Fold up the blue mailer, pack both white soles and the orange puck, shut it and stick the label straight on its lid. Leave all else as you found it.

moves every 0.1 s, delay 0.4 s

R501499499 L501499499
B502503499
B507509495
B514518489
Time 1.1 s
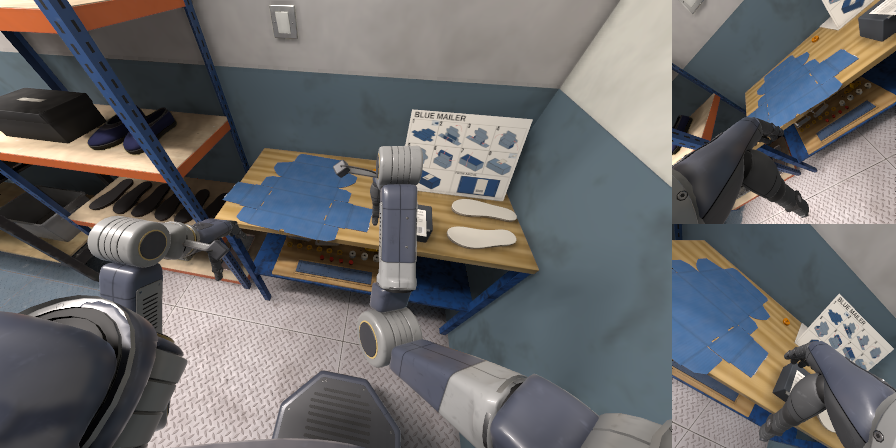C550 R527606358500600500517500598096t515488623i521606624m504606625r487607622l472604602e523609277 L435615324500600500483500402096t515512623i521394624m504394625r487393622l472396602e414622252

B521527484
B528535480
B533541477
B536546474
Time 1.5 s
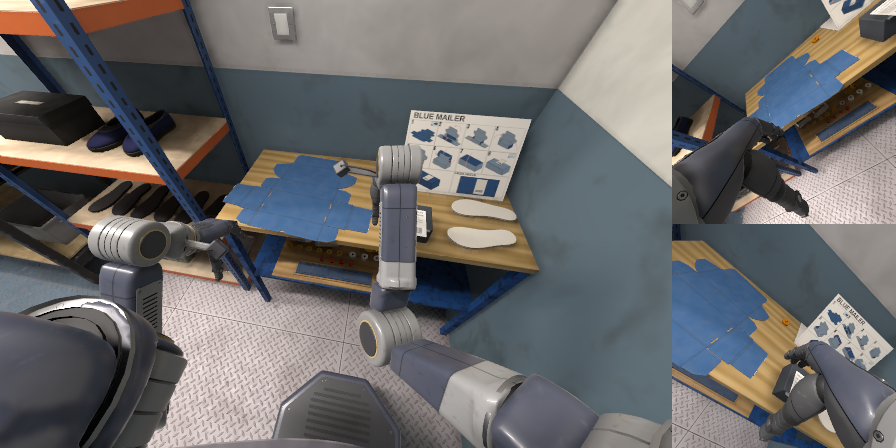C550 R527606359500600500517500599096t515488623i521606624m504606625r487607622l472604602e523609278 L435615325500600500483500402096t515512623i521394624m504394625r487393622l472396602e413622252

R500500499 L500500499 B539549472
B540550470
B540550470
B538548472
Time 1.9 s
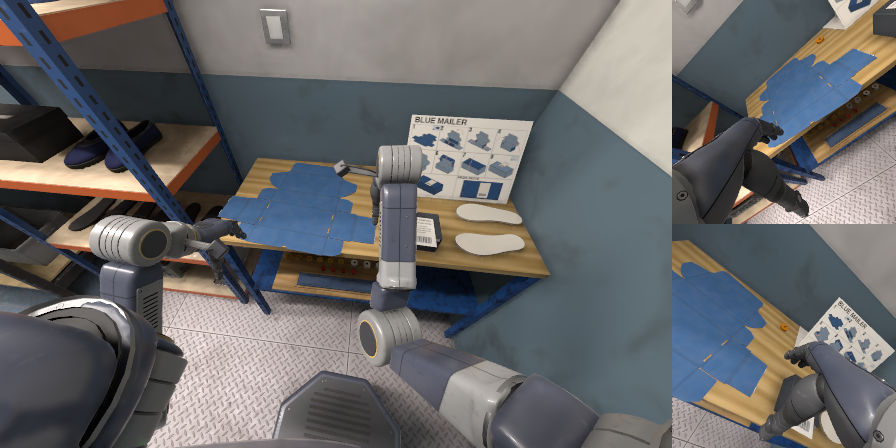C550 R527606359500600500517500598096t515488623i521606624m504606625r487607622l472604602e525609275 L435615325500600500483500402096t515512623i521394624m504394625r487393622l472396602e416622249

B536545474
B532540477
B527534480
B520527485
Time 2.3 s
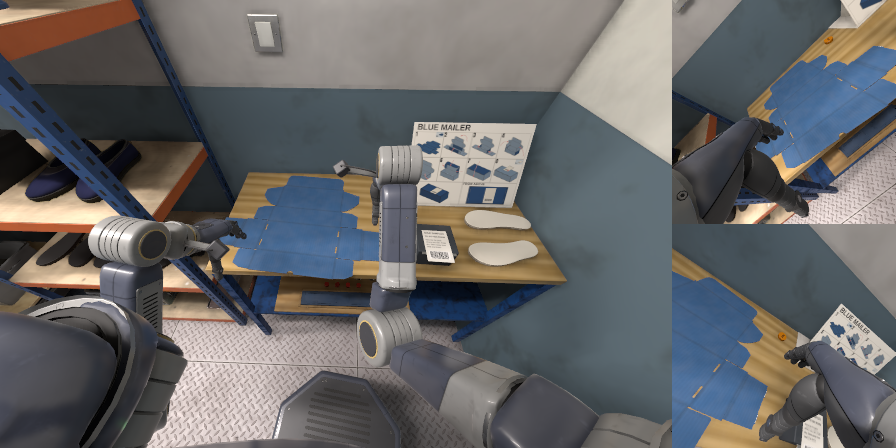C550 R527607358500600500517500598096t515488623i521606624m504606625r487607622l472604602e525609275 L435615324500600500483500402096t515512623i521394624m504394625r487393622l472396602e416622248

B514518490
B507509495
hold
hold
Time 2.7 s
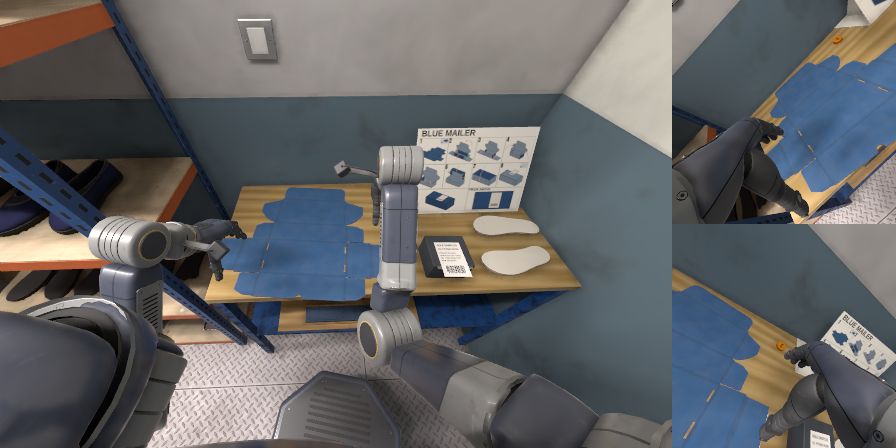C550 R527607358500600500517500598096t515488623i521606624m504606625r487607622l472604602e525609275 L436615324500600500483500402096t515512623i521394624m504394625r487393622l472396602e416622249

hold
hold
hold
hold
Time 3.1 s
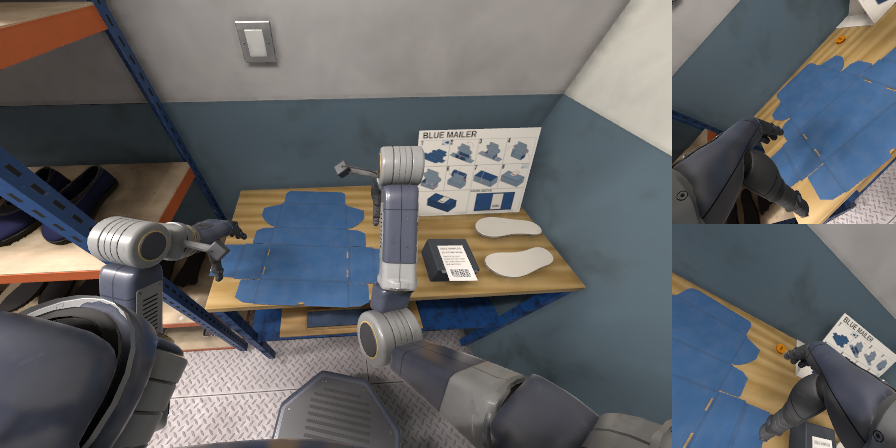C550 R527606358500600500517500598096t515488623i521606624m504606625r487607622l472604602e524609277 L436615324500600500483500402096t515512623i521394624m504394625r487393622l472396602e414622251

hold
hold
hold
hold
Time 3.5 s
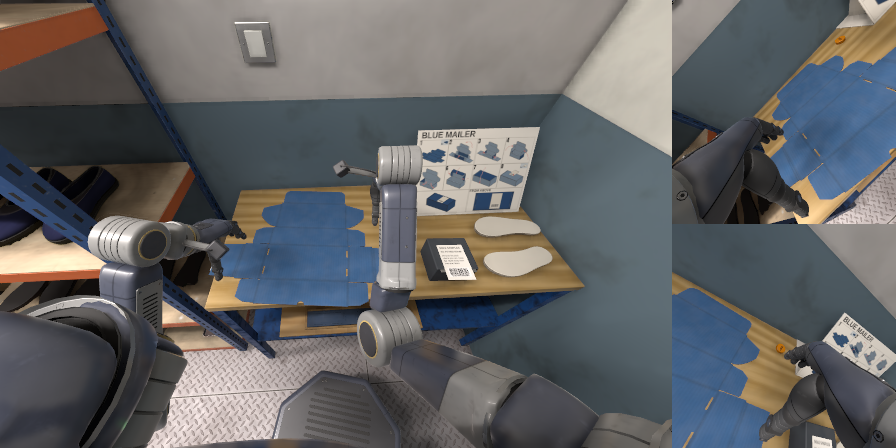C550 R527607358500600500517500598096t515488623i521606624m504606625r487607622l472604602e524609277 L435615324500600500483500402096t515512623i521394624m504394625r487393622l472396602e414622252

R500502499 L500502499e500503501
R501509499e500509500 L501509499e500509501
R501517499e500517500 L501517499e500517500
R501522499e501522499 L501522499e502522498
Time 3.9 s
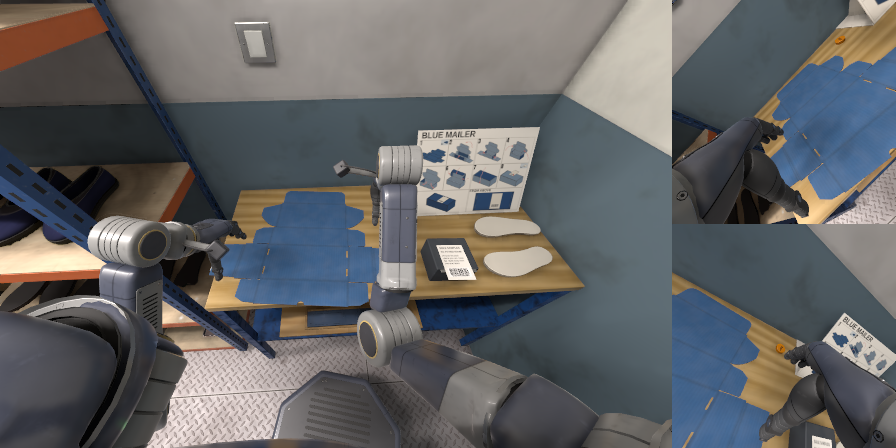C550 R527606358500600500517500598096t515488623i521606624m504606625r487607622l472604602e523609277 L435615324500600500483500402096t515512623i521394624m504394625r487393622l472396602e414622252

R501524499e501523499 L501524499e505523497
R501522499e501521499 L501522499e503522498
R501516499e499518502 L500516499e496518502
R500508499e498512504 L500508499e491511505
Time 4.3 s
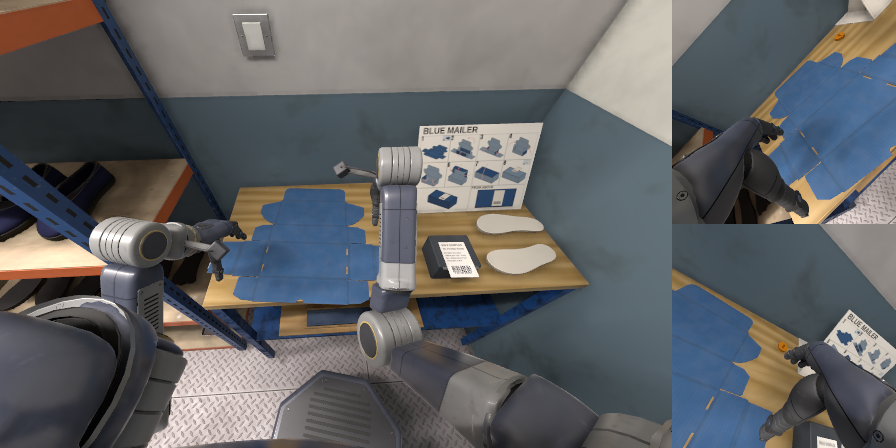C550 R527607358500600500517500598096t515488623i521606624m504606625r487607622l472604602e523608277 L435616324500600500483500402096t515512623i521394624m504394625r487393622l472396602e414621252

hold
hold
hold
hold
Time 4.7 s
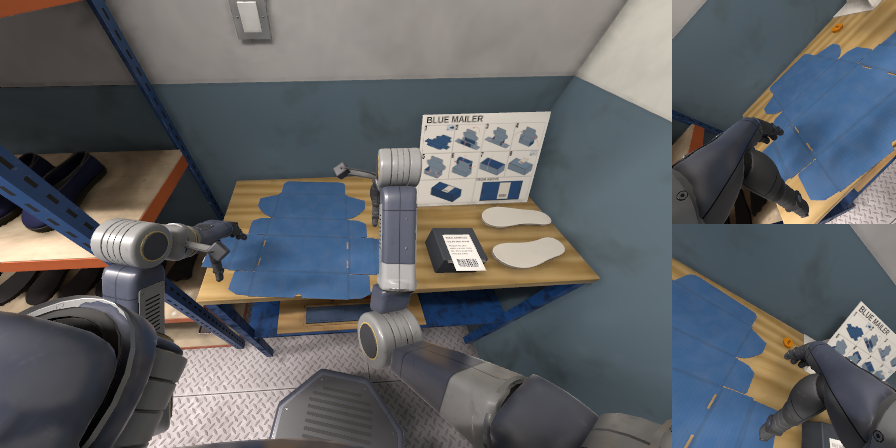C550 R527607358500600500517500598096t515488623i521606624m504606625r487607622l472604602e523608277 L435616325500600500483500402096t515512623i521394624m504394625r487393622l472396602e415622251

hold
Lt500502500i500497499m500499500
Lt500508496i500490495m500494497r500497499l500499499
Lt500516491i500483489m500487492r500490494l499494496
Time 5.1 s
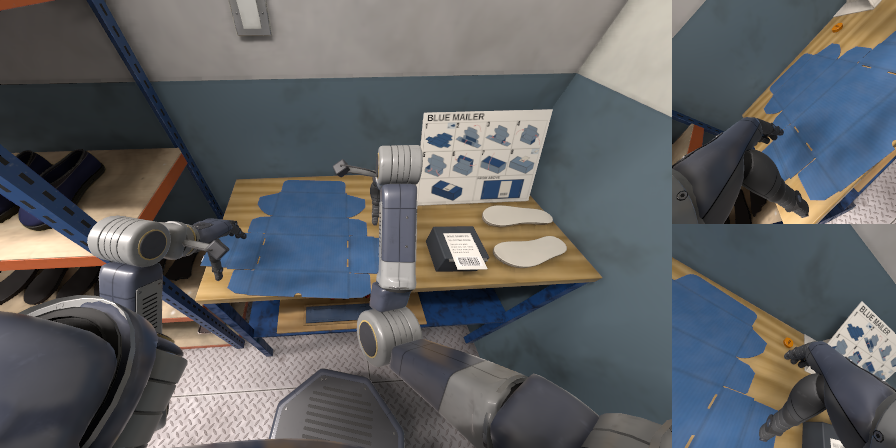C550 R527606358500600500517500598096t515488623i521606624m504606625r487607622l472604602e523609277 L435615324500600500483500402096t515512623i521394624m504394625r487393622l472396602e414622252

Lt503520487i500480485m500480486r500486491l498487490
Lt500516488m500486489r500480485l498484486
Lt501509492i500491492m500491493r500486489l498485486
Lt498504496m500495495r500491492l499491490
Lt497501499m500496497r500497497
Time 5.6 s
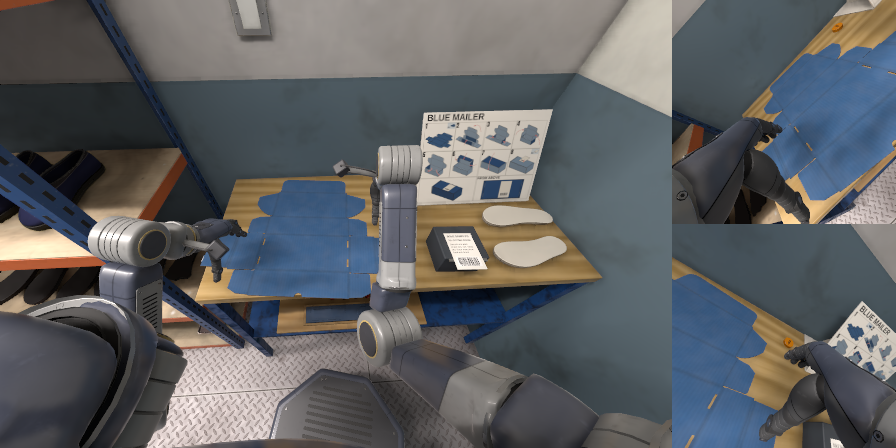C550 R527606358500600500517500598096t515488623i521606624m504606625r487607622l472604602e523609277 L435615325500600500483500402096t515520619i521385620m504388622r487389620l472395602e414622252

Lt499500499l499497496
Rm500497500 Ll499497496
Ri498500500m500480498r500487501l500497502
Ri496500500m501453483r500460494l502476507
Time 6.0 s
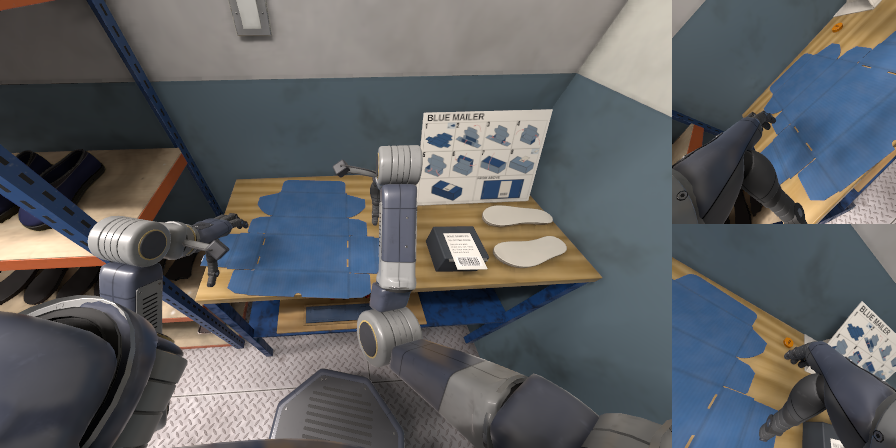C550 R527606358500600500517500598096t515488623i521606624m504606625r487607622l472604602e523609277 L435615325500600500483500402096t516536607i521370608m504372610r487370606l470378588e414622252

Ri495500500m502445459r502439468l506444494
Rm502462454r503450451l507440465
Ri498500500m501485468r502476457l504463454
Rr501495479l501492467
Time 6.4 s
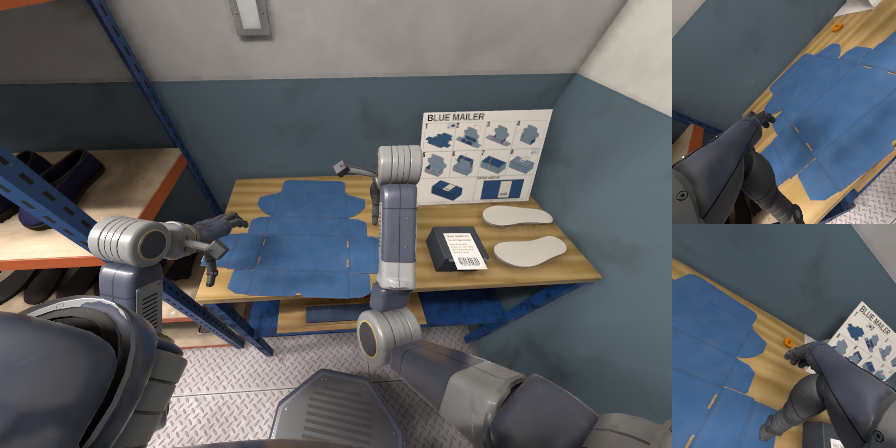C550 R527606358500600500517500598096t515488623i521606624m504600625r487604622l472604603e523609277 L435615324500600500483500402096t515536606i521370607m504370608r487369604l470377586e414622252

Rl500501486
Rr500501495l501501495
R501499499
R499496499501500500500r500500498
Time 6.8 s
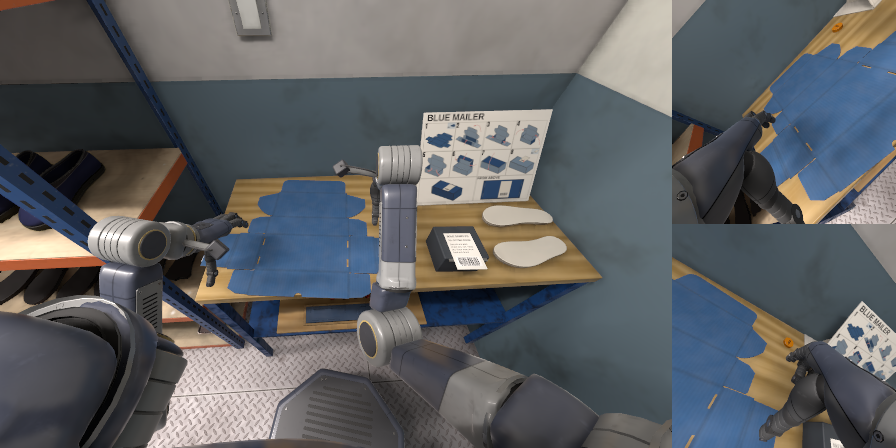C550 R527606358500600500517500598071t515488623i516604624m506544578r490540576l479538574e523609277 L435615325500600500483500402096t515536606i521370607m504370608r487369604l470377586e414622252

R497491501503499501500r500500498l500500499e503500502
R494486502505499501500r500500499e506500504
R491482503507498501500e507499505
R488478503508498502500e508499506
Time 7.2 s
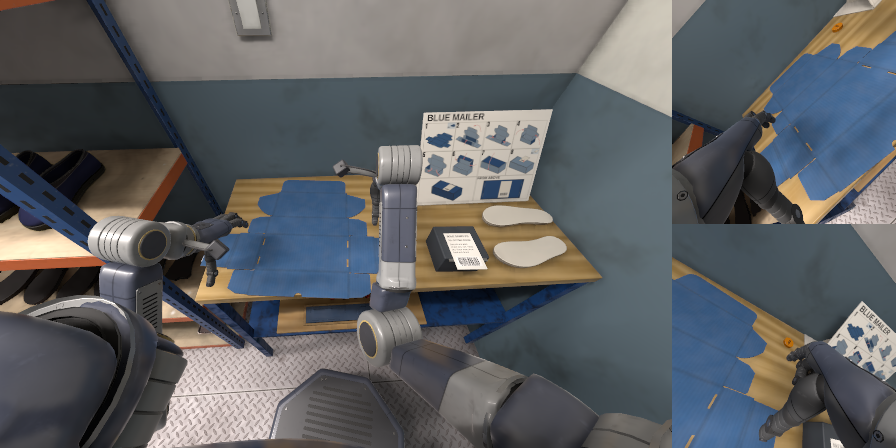C550 R527606358500600500517500598072t515488623i515605624m506543575r490540568l479539560e523609277 L435615325500600500483500402096t515536606i521370607m504370608r487369604l470377586e414622252

R485475503509497502500e509498508
R481472501510496502500e511498508
R478471499511495502500e513498509
R475472497511494502500e515498509
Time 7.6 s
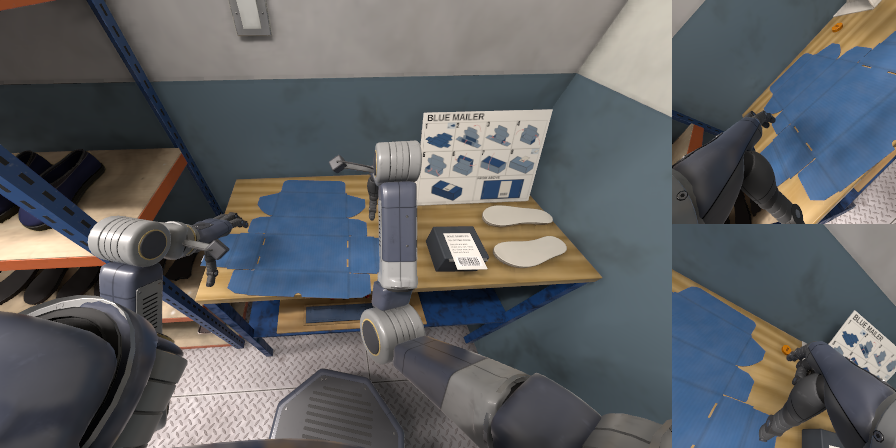C550 R524601360499600507515493599072t515488623i515606624m506543575r490540566l479539559e525609279 L435615324500600500483500402096t515536606i521370607m504370608r487369604l470377586e414622252

R472474493510492502500e516497510
R470477489510491502500e517497510
R468481485509490502500e519497510
R466487482507490501500e520495510
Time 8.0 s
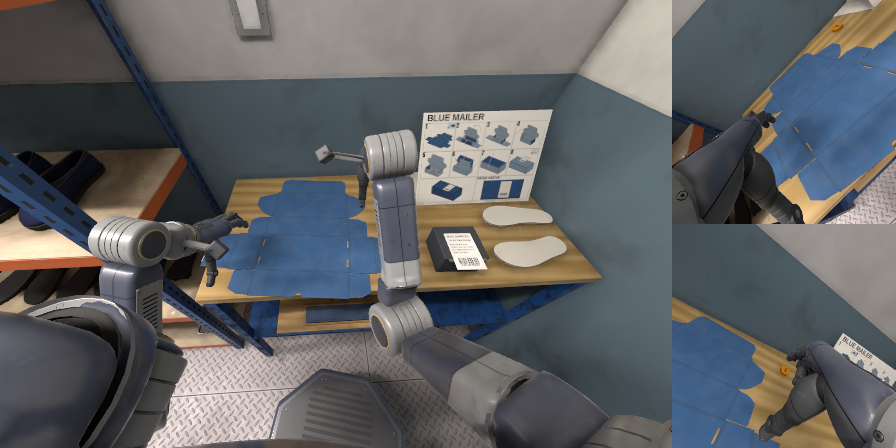C550 R515589361496598522510479597072t515488623i515606624m506543575r490540566l479539559e530608282 L435615325500600500483500402096t515536606i521370607m504370608r487369604l470377586e414622252

R465494478505489501500e520495509
R466501475504488500500e521495508
R469509472502488499500e522495508
R472516470499488498500e522494507
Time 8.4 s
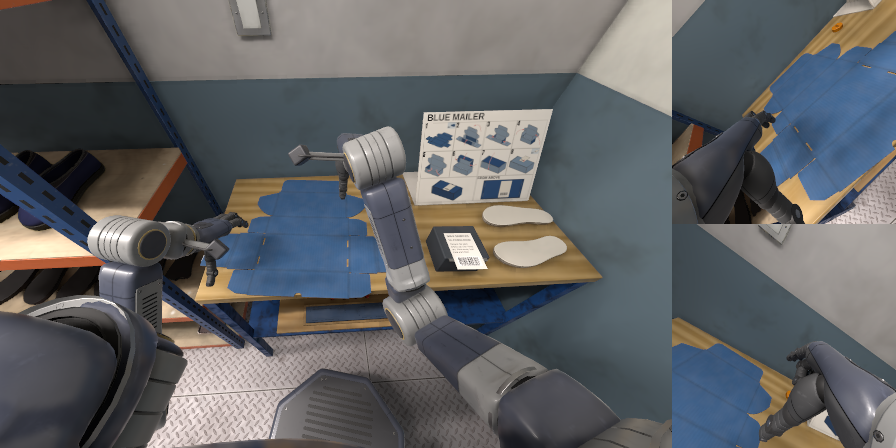C550 R501579358490593535498465594072t515488623i515606624m506543575r490540566l479539559e538606287 L435615325500600500483500402096t515536606i521370607m504370608r487369604l470377586e414622252

R476522468497489497500e521494506
R481528467496489496500e520494505
R485532467495490496500e520495505
R490534468493491495500e519494504
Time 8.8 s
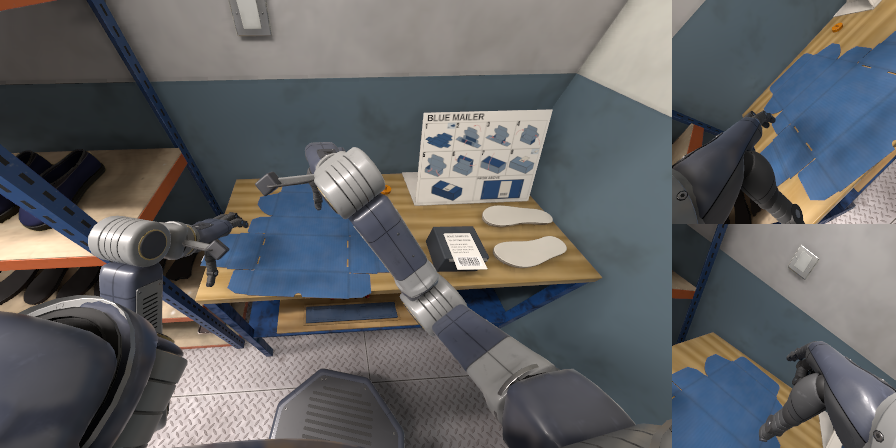C550 R486579348484591538482459589072t515488623i515606624m506543575r490540566l479539559e547604290 L435615325500600500483500402096t515536606i521370607m504370608r487369604l470377586e414622252

R495534469492493495500e517494503
R499533470492494495500e516495502
R502532473492495495500e514495502
R504528476493496495500e512495502
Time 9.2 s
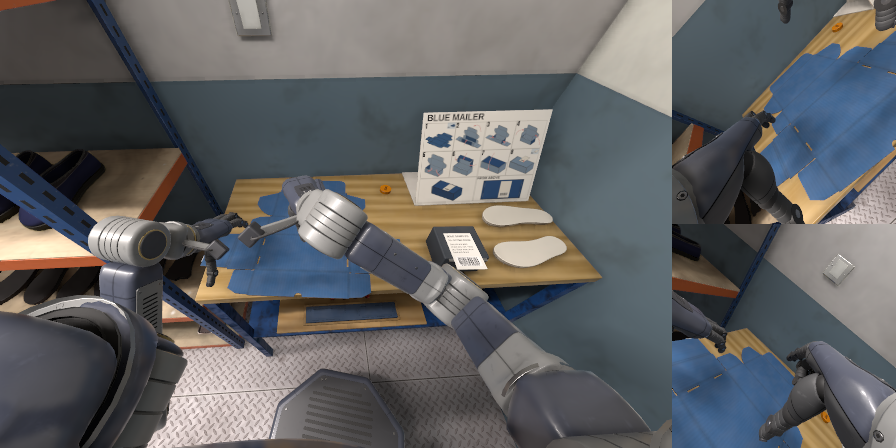C550 R477591334484594531466465587072t515488623i515606624m506543575r490540566l479539559e556601293 L435615325500600500483500402096t515536606i521370607m504370608r487369604l470377586e414622252

R505524479494497496500e510496501
R505519483495498497500e508497500
R505514487496498497500e506498500
R504509491497499498500e504498501
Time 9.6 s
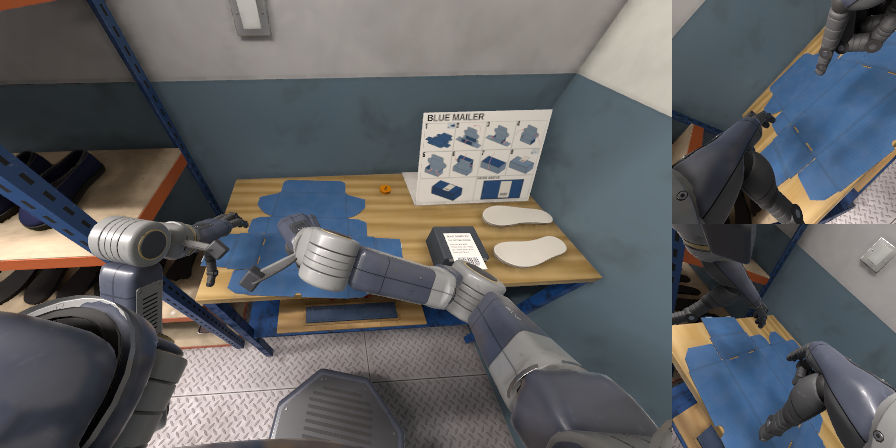C550 R475607321489598518455479587072t515488623i515606624m506543575r490540566l479539559e563599294 L435615325500600500483500402096t515536606i521370607m504370608r487369604l470377586e414622252

hold
R501500498
hold
hold
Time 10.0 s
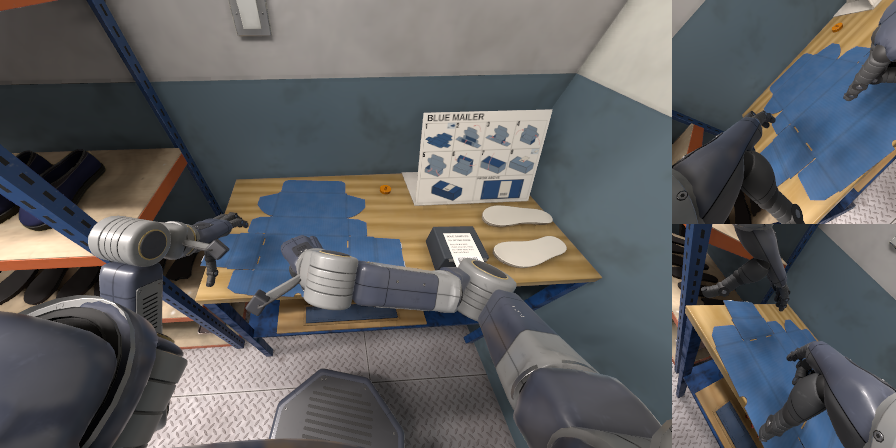C550 R478616313494599510451488586072t515488623i515606624m506543575r490540566l479539559e566598294 L435615325500600500483500402096t515536606i521370607m504370608r487369604l470377586e414622252

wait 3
R501499499
hold
hold
R495503498t500508502i500492502 L507500511499510499500t500494506i500510508m500509507r500508507l502508509
R489506498t500512501i500489501 L514502523499520499500t500488510i500513511m500512510r500512510l502512511
R487508499t500512501i500488501 L515503528499523498500i500514510m500512510r500512510l502512510
R487507498t500510498i500489494 L515503527499523498500t500491506i500514509m500512508r500512508l500511508
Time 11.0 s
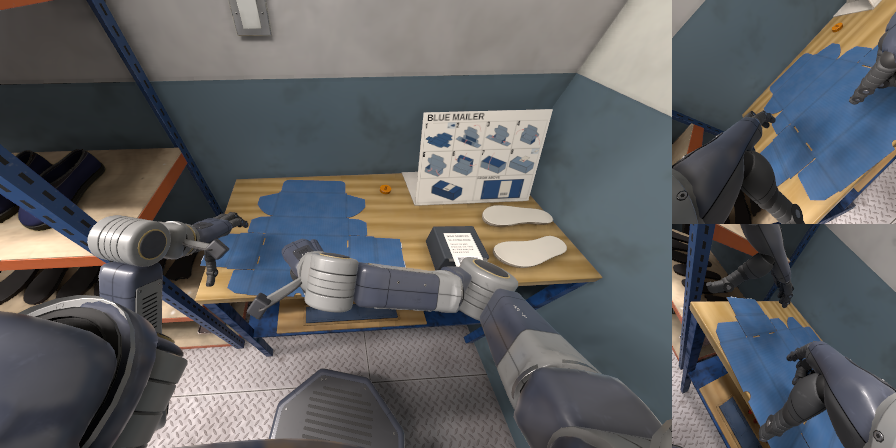C550 R478617312495599509451489587072t515488623i515606624m506543575r490540566l479539559e567597294 L435615325500600500483500402096t515536606i521370607m504370608r487369604l470377586e414622252

R487507497t500509493i500488487 L516502527499523498500t500495503i500514507m500513507r500513508l500512507
R488507498t500512486i500488483 L516502527499523498500t500496502i500513506m500513505r500513506l500510506
R488507498t501511484i500496492 L516503527499523498500t500496502i500513503m500512503r500512503l500510505
R487507498t500504491i501497495 L516503527499523498500t500494503m500511501r500511501l500505502
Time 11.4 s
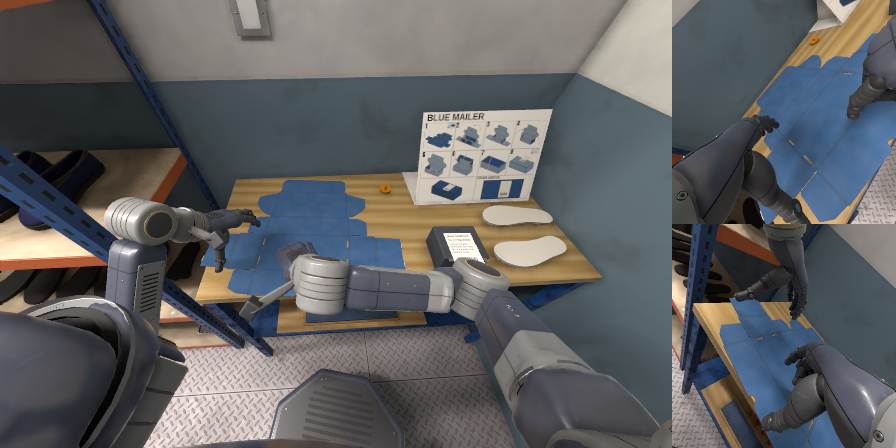C550 R474619312495599509451490587055t515499625i515594625m506543575r490540566l479539559e563598294 L440616333502600497460498408096t515526615i521382617m504380618r487380614l472390598e408618259

R487507498t499502498i500498499 L516502526499523498500t500492504i500512500m500513500r500512500l500503501e497479534
R487507498t499509499i501489496m501500497r500501498l500500499 L516502526499522498500t500493504i500505500m500512500r500512500l500502501e500478535
R489508498t500505499i500497499m500500499r500500499l501500500 L515503527499522498500t500490503i500505500m500505500r500505500
R491509499t501500498i500502500l500500501 L516503527499523498500t500490502i500503500m500503500r500503500
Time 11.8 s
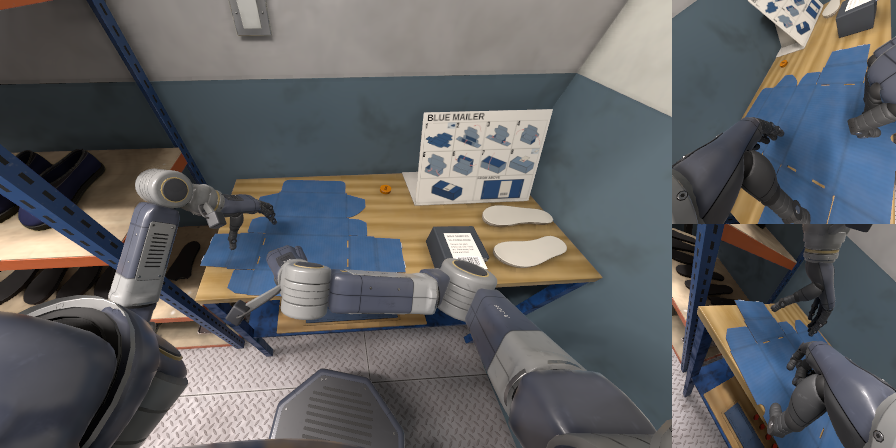C550 R468623311495599509451489587033t516514612i516579610m506543575r490540566l479539559e558599294 L447617345503600494430498428096t515520619i521399625m504396625r487396622l473405607e403610273

R495511500i499505500m500500501r500500501l500500501e497500500 L516503527499523498500t500491501
R499513500 L516503527499522498500t500491501i501500500m500501500r500502500
R501514501500500500500i500501500 L515505525499521499500t500488501i500506500m500504500r500501500
R501515501 L513510522499519499500t500498500i500501500m500501500
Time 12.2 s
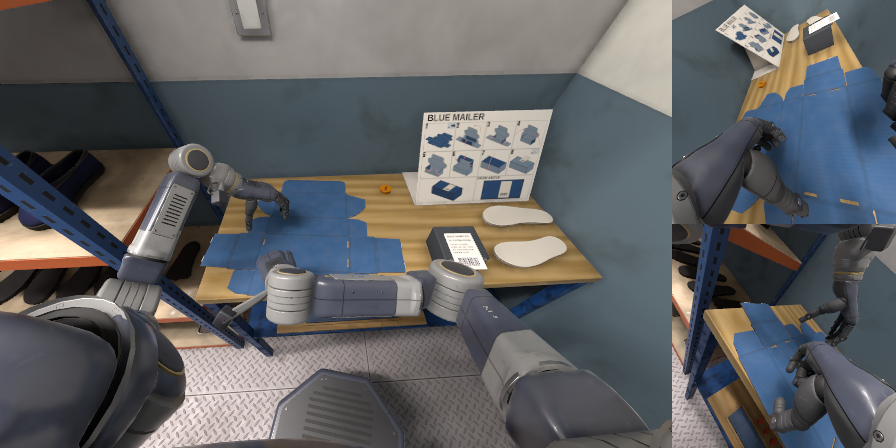C550 R462626311495599509451489587022t515520608i517572607m506543573r490540565l479539559e554599294 L453619357503599490410499457086t515511623i521409625m504410625r487409622l472409609e403601289

R501515501 L508525513500512499500t500498499
R501514500 L502537503t500494500i500502500m500501500
R500508500 L499527498t501478499i500511500m500505500
R500502499 L500509498t500500499i500498500m500499500
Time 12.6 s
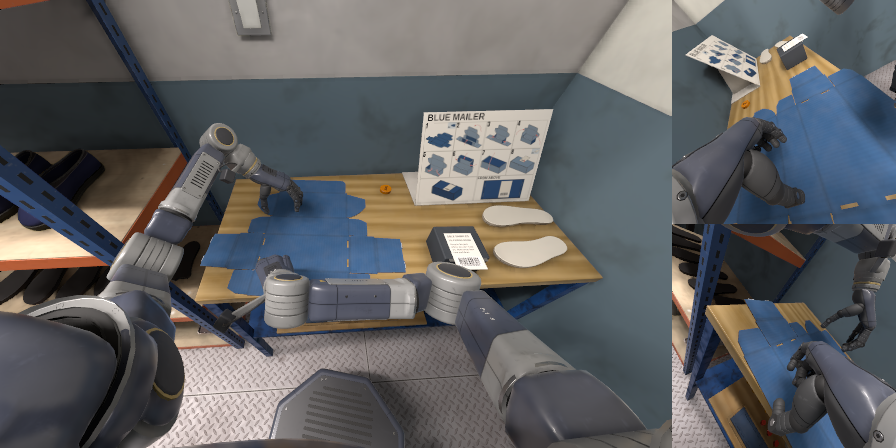C550 R461632311495599509451490587028t516517607i516577607m506543574r490540566l479539560e553600293 L460621369502599486400501490071t515498625i521412625m504412625r488411622l473409609e412590306

Lt500507500
hold
hold
Lt500501500
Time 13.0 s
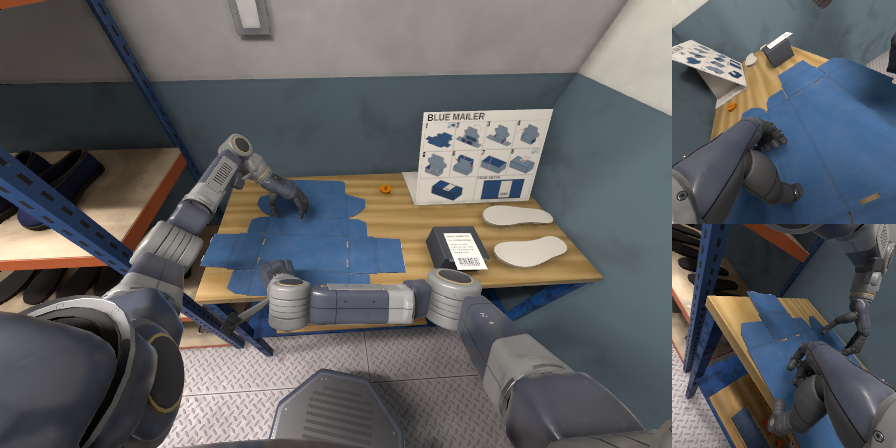C550 R461638312495599509451490587028t516517607i516577608m506543574r490540566l479539560e554603291 L462633373502599486400502501058t515488625i521417625m504414625r488411622l473409609e418590310

hold
L501498498
hold
hold
hold
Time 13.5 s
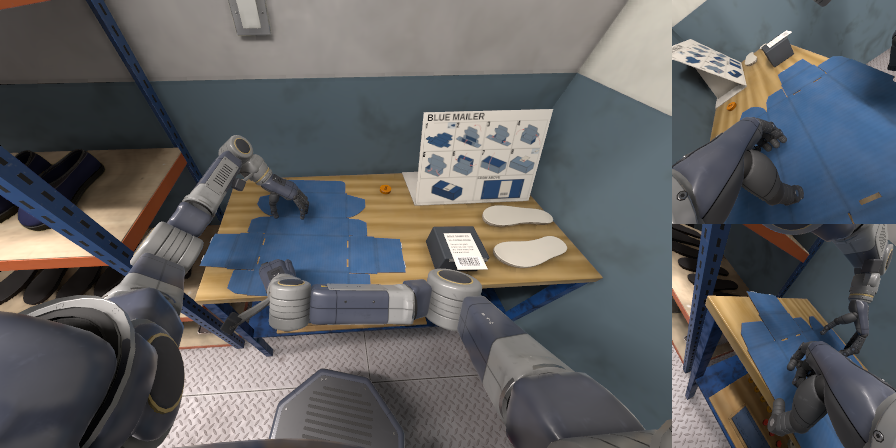C550 R461638312495599509451490587028t516517607i516577608m506543574r490540566l479539560e554603291 L462633373501599486400502501069t515495625i521411625m504412625r488411622l473409609e418590310

R501507500 L501509498
R501513500 L501518497e501504498
R501513501 L501517497
R501510502 L500511498
R501507502 L500509499
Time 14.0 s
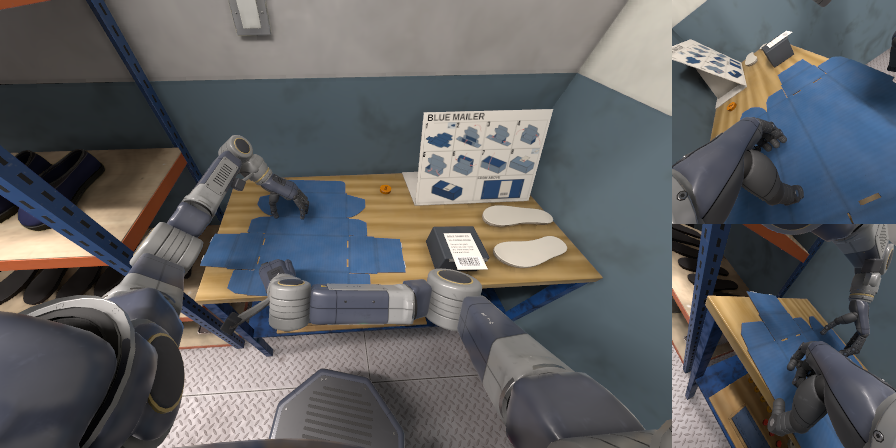C550 R461638312495599509451490587028t516517607i516577608m506543574r490540566l479539560e554603291 L462633373501599486400502501068t515495625i521411625m504412625r488411622l473409609e418590310

R501503502 L500509499
R501501505 L500512499
R500500508e502496503 L500515499
R500500508e502496504 L499515499t499498500m499498502
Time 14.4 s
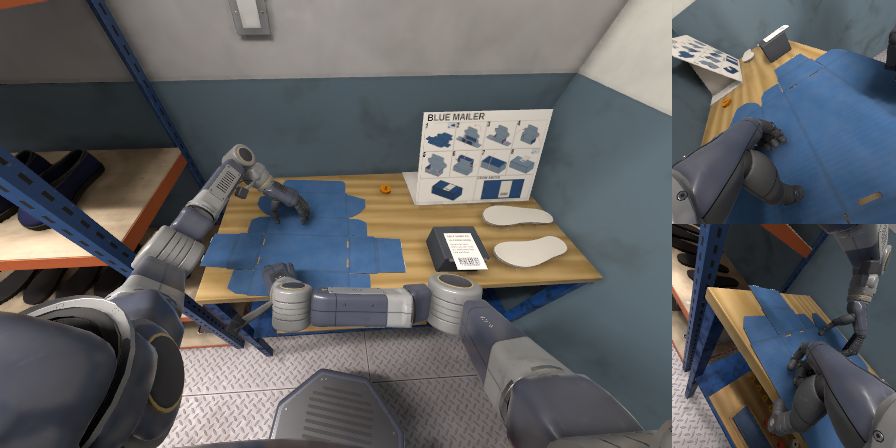C550 R461643313495599509451490587028t516517607i516577608m506543574r490540566l479539560e555605290 L462639372502599486400502501068t515495625i521411625m504412625r488411622l473409609e419592309

R500500506t499500500 L498515498m499497502
Lt498496500m498496502
R500500504t498501499
Lt498496500m498495503
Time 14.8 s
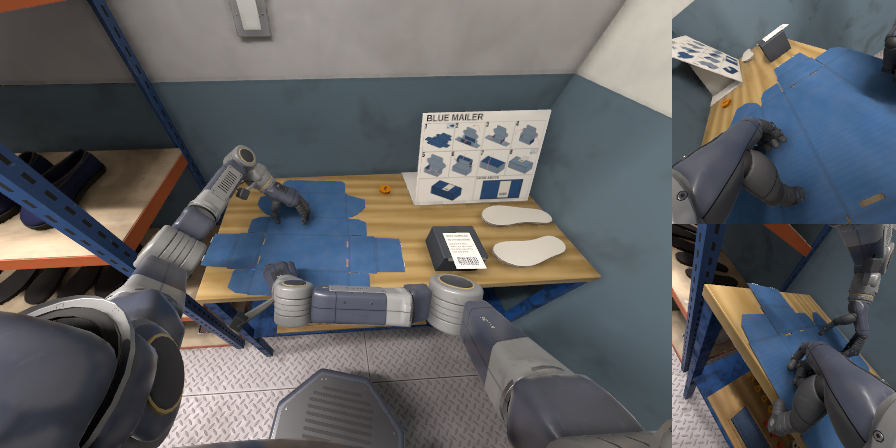C550 R461644316495599509451490586028t516517607i516577608m506543574r490540566l479539560e555605291 L462640373501599487400501501070t516497624i521411625m505414624r488411622l473409609e419592310

Lt498495500
Rt498502499 Lm498495503
R501494503502500501500
R501487504504500503500t498502499 Lt498495501m498495503
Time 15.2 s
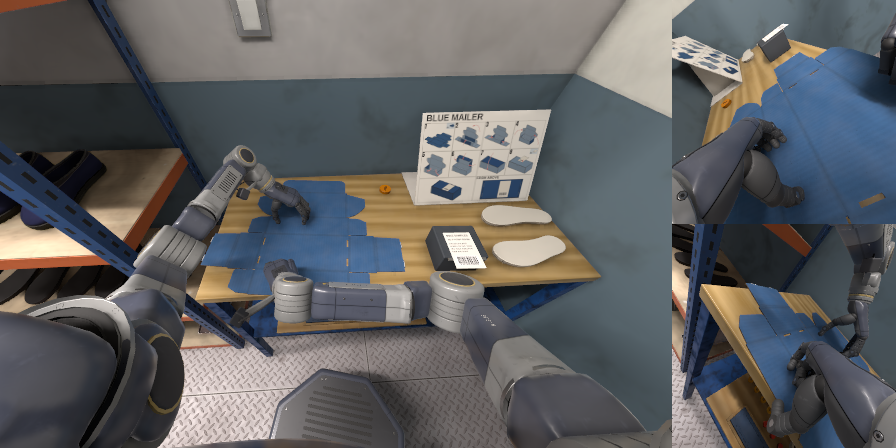C550 R461644317495599509451490586030t517515607i516577608m506543574r490540566l479539560e555604292 L462640374501599488400501501070t516497624i521411625m505413624r488411622l473409609e419592311

R502476505507500504500 Lm498495503
R502466508510500506500t497503498e507494504 Lt498495501m498494503
R502458512513500507500e509491506 Lm498494502
R503454517514500508500e509490506 Lt498495500
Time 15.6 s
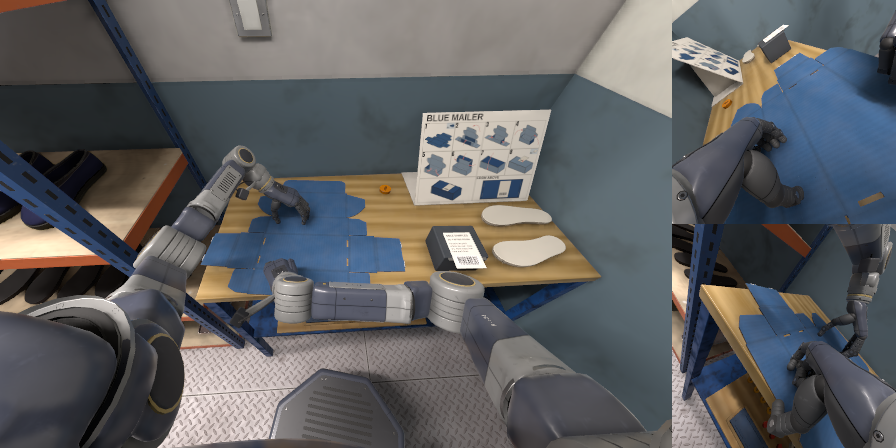C550 R461643317494599510451488586030t517515607i516577608m506543574r490540566l479539560e556604292 L462640374502599488400502501069t515496624i521411625m504412625r488411622l473409609e419592311

R503455523514500508500t497503498e510491506 Lm498494502
R503458527514500508500t497503498e510491506
R504464532514501508500e512491505 Lt499495500m499493502
R504470537513501507500
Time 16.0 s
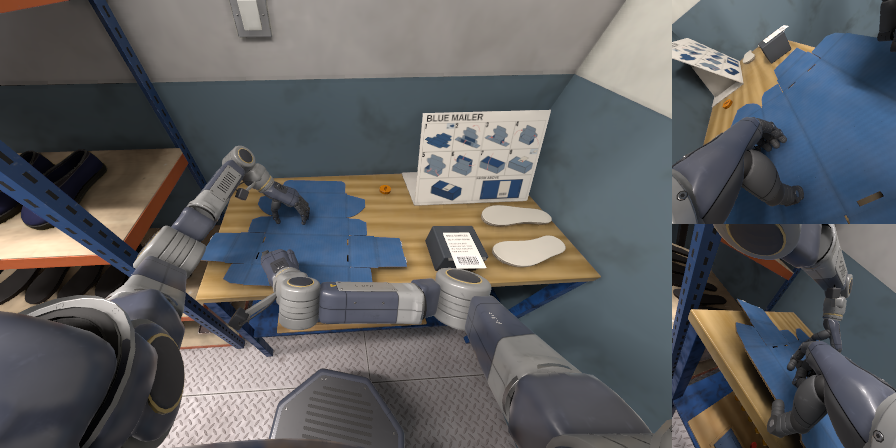C550 R461630319486596524452472583030t517516607i516577608m506543574r490540566l479539560e558602294 L462640374503599488400503501069t515496624i521411625m504412625r488411622l473409609e419593311

R504478540509501505500t497501499
R502485532505500503500 Lt499494501
R498504505500501500500t499499500
R495524478495503497500e488510496
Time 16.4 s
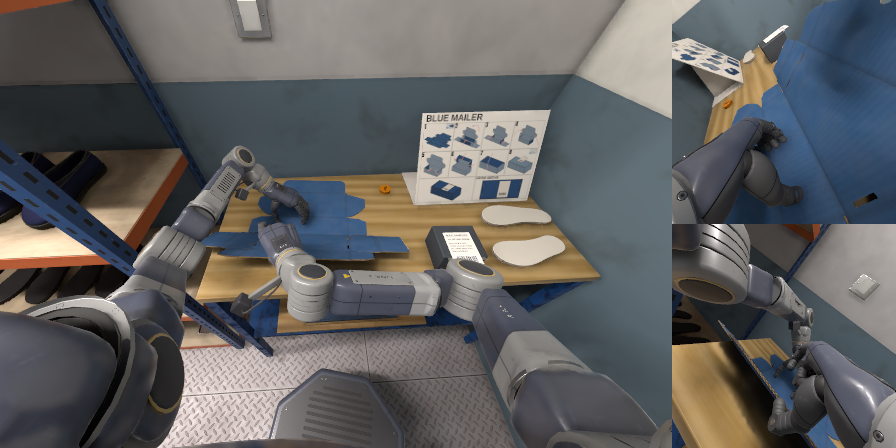C550 R461610328475587543457451575027t516518606i516577608m506543574r490540566l479539560e562598296 L462640374503599488400503501069t514495624i521411625m503412625r488411622l473409609e419593311

R494538468492501496500t500498500e489514492
R496544471492499496500e495516489 L500514498
R498547476492499496500t501498500e498516488 L501503498m498493501
R499546481492499496500e498514489 L499490497499500501500t498495500
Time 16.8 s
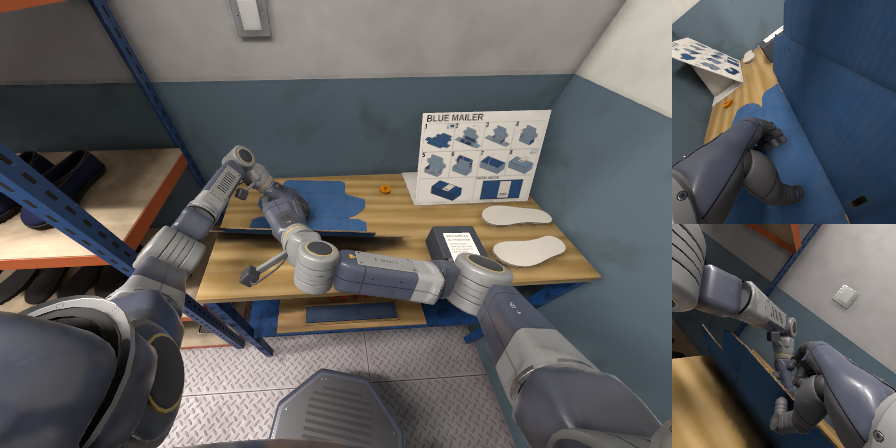C550 R462605339473583549460443572026t514519606i516577608m506543574r490540566l479539560e564596296 L462640374502599488400502501068t516495625i521411625m504412625r488411622l473409609e419592310

R500528488495499497500t502499500 L489481486504500504500t499499500
R501508494 L476476473510500507500t501504499m501502499
R500499496 L469479464512500507500m501505499
L467484462510501507500m501505499e470512461
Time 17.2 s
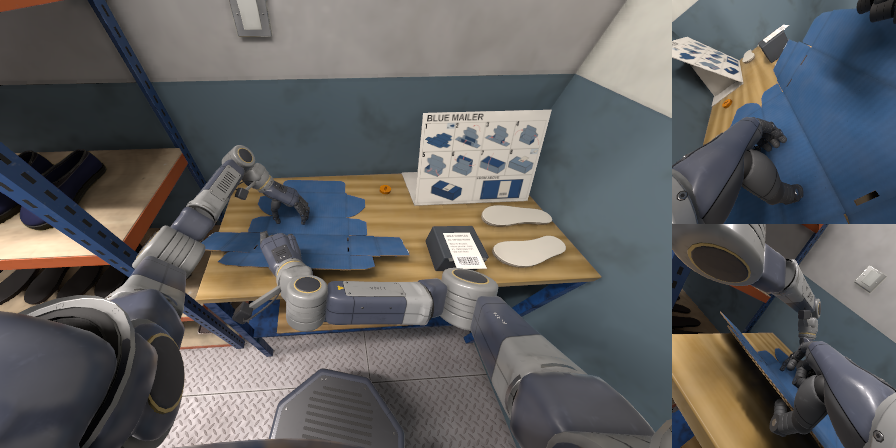C550 R460624325478589540457455578028t514517606i516577608m506543574r490540566l479539560e561603292 L462639373502599487400502501066t514492625i521411625m504411626r488411622l473409609e419592310

L466493461506501505500t501502500m501503500e476511461
L466502460e483514459
R501504499500501500500 L474512469e491515466
R501510496500502500500 L487521483500500500500
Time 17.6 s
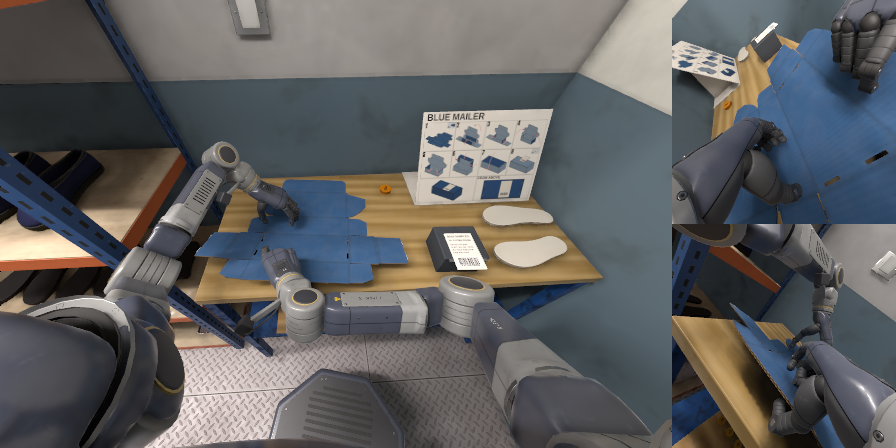C550 R460631321480591535455459580029t516517607i516577608m506543574r490540566l479539560e561605289 L452631363494600499400494500068t514493624i521411625m503408626r488411622l473409609e407597297

R502514497500503500500 L496524494
R502515500500503500500 L500524498
R501503505499504500500 L500520499
R501487512497506499500 L499514500i500501500
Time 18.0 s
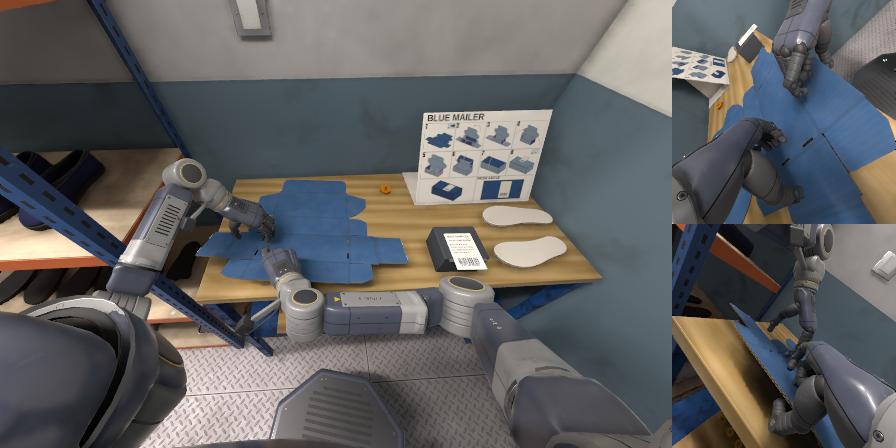C550 R460632321480591535456460580029t516517607i516577608m506543574r490540566l479539560e561605289 L438632348490599505401490500069t515495624i521411625m504411626r488411622l473409609e399603280

R502478519495507498500t499502499
R503478525493507497500e488482516 Li500500501
R503483530491507496500e487479517
R502490533488507495500t498503498
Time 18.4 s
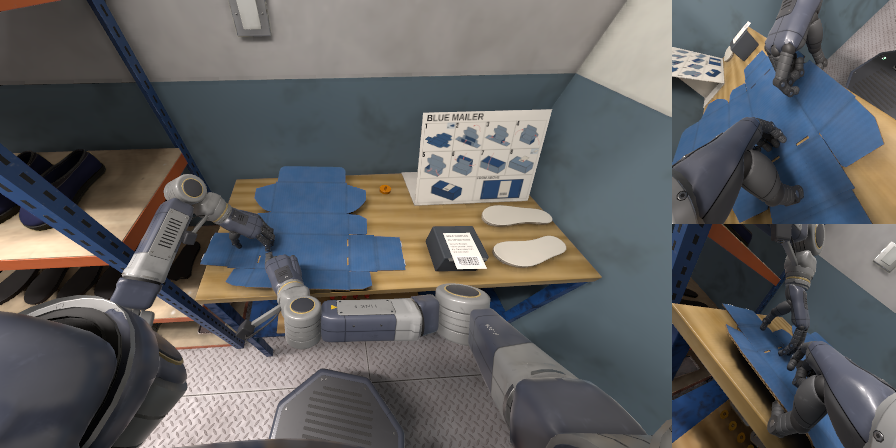C550 R460637322482592536460460582030t517515608i516577608m506543574r490540566l479539560e559608287 L437639347492599506400492500069t515495624i521412625m504411625r488411622l473409609e401607277

R502498532487507495500 Lm500501500
R503504530487506496500t498504498 Li500501501
R503504522490504497500
R502501511495502499500t498503498
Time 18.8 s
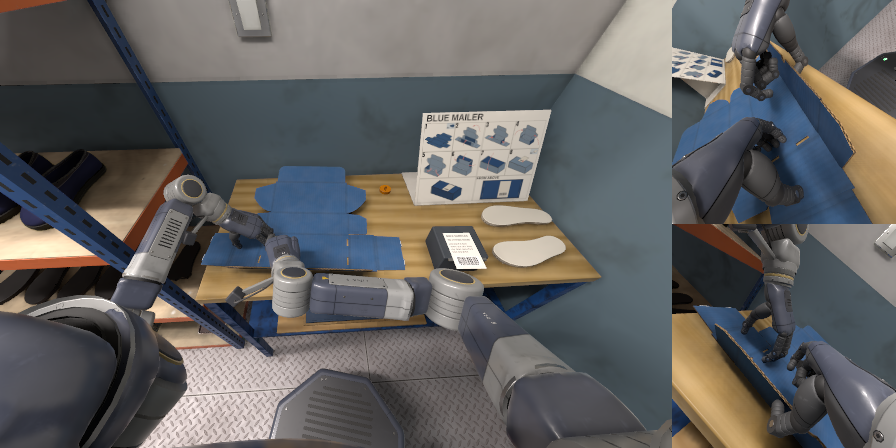C550 R462630332490595528467470590030t517515608i516577608m506543574r490540566l479539560e554602293 L437639347493600506400493500069t515495624i521411625m504411625r488411622l473409609e401607277

Li501501501
hold
Rt498501499
R504497500496501499500t497494508i499509511
